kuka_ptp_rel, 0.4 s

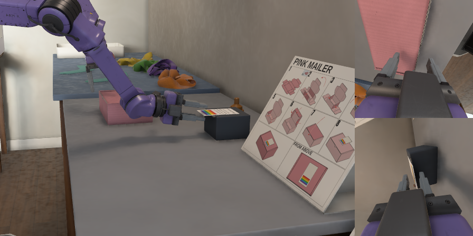R joints 92 32 30 72 -42 55 56, 735 -329 79, 98 -1 -17, -17 0 -98, 30. L joints 111 14 56 100 -63 -68 8, 473 16 108, 14 0 -99, -99 1 -14, 75. Torso joints 755. Base. Camera 305 -1638 401, 25 94 -24, 97 -26 1

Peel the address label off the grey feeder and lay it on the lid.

R: PTP_REL {A1 -0.20, A2 -0.14, A3 0.06, A4 -0.40, A5 -0.05, A6 -0.14, A7 0.25}
R: GRIP(0.1)
L: PTP_REL {A1 -0.06, A2 0.01, A3 0.00, A4 -0.09, A5 0.02, A6 0.00, A7 -0.10}
